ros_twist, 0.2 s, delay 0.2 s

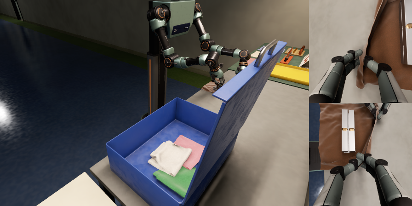R 555 -112 894, 14 48 -87, 99 -4 13, 0, tips 0 -4 145, 12 -2 145, -12 3 147. L 642 60 845, 23 -51 -83, -96 4 -29, 0, tips 0 7 147, 12 -3 147, -12 -3 148. Base. Camera 983 -1253 1458, -57 63 -54, 74 67 0

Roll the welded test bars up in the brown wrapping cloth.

right_twist: {linear: {x: 0.000, y: 0.000, z: 0.000}, angular: {x: 0.00, y: 0.00, z: 0.00}}
right_gripper: {position: 0.000}
right_thumb: {thumb_x: 0.000, thumb_y: 0.000, thumb_z: 0.000}
right_index: {index_x: 0.000, index_y: 0.000, index_z: 0.000}
right_middle: {middle_x: 0.000, middle_y: 0.000, middle_z: 0.000}
left_twist: {linear: {x: -0.032, y: 0.006, z: 0.040}, angular: {x: 0.00, y: 0.00, z: 0.00}}
left_gripper: {position: 0.001}
left_thumb: {thumb_x: 0.000, thumb_y: 0.000, thumb_z: 0.000}
left_index: {index_x: 0.000, index_y: 0.000, index_z: 0.000}
left_middle: {middle_x: 0.000, middle_y: 0.000, middle_z: 0.000}
cmd_vel: {linear: {x: 0.000, y: 0.000}, angular: {z: 0.00}}
